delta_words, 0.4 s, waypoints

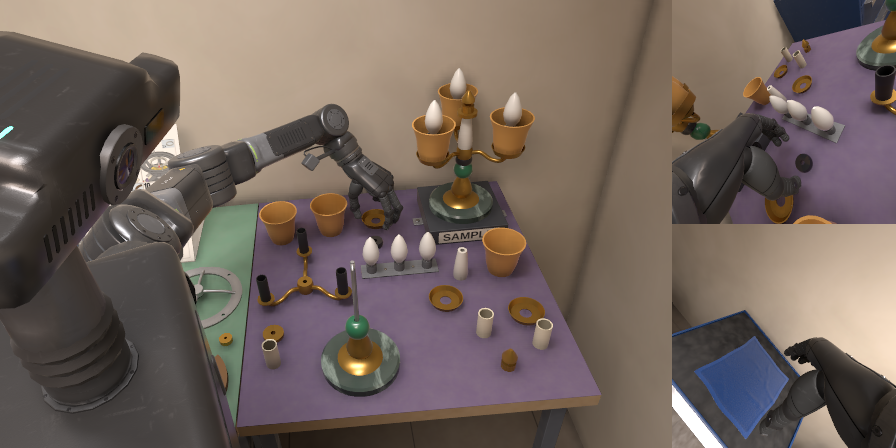R 307 300 -104, 0 100 0, 93 0 37, 96, tips 15 -12 123, 21 106 124, 4 106 125, -13 107 122, -28 104 102. L 21 735 933, -1 100 -1, -87 0 48, 55, tips 15 -12 124, 24 -82 126, 6 -82 125, -10 -40 66, -21 -39 59. Base. Camera 811, -5 62 78, 100 8 0

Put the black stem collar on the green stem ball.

R right 0 tipaway 0 L right 1 down 15 away 1 tipaway 0 close 1t500499500i500500500m500500500r500500500l501500499 B500500500
